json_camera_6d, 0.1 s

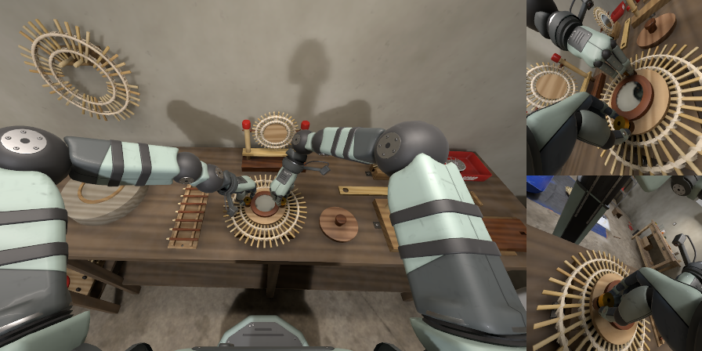R 60 81 670, 1 63 77, -68 57 -46, 10, tips 11 22 105, 13 53 106, 6 37 56, -9 34 50. L -52 78 674, -1 64 77, -74 51 -44, 10, tips 14 -23 104, 13 -54 106, 6 -37 56, -9 -34 50. Base. Head 0 50. Camera 649, 0 -63 -77
{"right": {"position": [0.060, 0.081, 0.670], "rotation": [0.735, 0.521, -0.433, -0.678, 0.571, -0.463], "gripper": 0.010, "thumb": [0.011, 0.022, 0.105], "index": [0.013, 0.053, 0.106], "middle": [0.006, 0.037, 0.056], "ring": [-0.009, 0.034, 0.050]}, "left": {"position": [-0.052, 0.078, 0.674], "rotation": [0.672, 0.569, -0.473, -0.740, 0.511, -0.436], "gripper": 0.010, "thumb": [0.014, -0.023, 0.104], "index": [0.013, -0.054, 0.106], "middle": [0.006, -0.037, 0.056], "ring": [-0.009, -0.034, 0.050]}, "base": [0.000, 0.000, 0.000], "head": [-0.001, 0.879]}

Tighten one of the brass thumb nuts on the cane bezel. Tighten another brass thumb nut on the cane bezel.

{"right": {"position": [0.060, 0.081, 0.670], "rotation": [0.354, 0.720, -0.597, -0.935, 0.276, -0.221], "gripper": 0.000, "thumb": [0.014, 0.027, 0.103], "index": [0.013, 0.048, 0.104], "middle": [0.006, 0.037, 0.055], "ring": [-0.009, 0.035, 0.049]}, "left": {"position": [-0.050, 0.079, 0.674], "rotation": [0.286, 0.735, -0.615, -0.958, 0.218, -0.186], "gripper": 0.000, "thumb": [0.013, -0.031, 0.102], "index": [0.014, -0.045, 0.103], "middle": [0.006, -0.037, 0.055], "ring": [-0.009, -0.035, 0.048]}, "base": [0.000, 0.000, 0.000], "head": [-0.001, 0.879]}
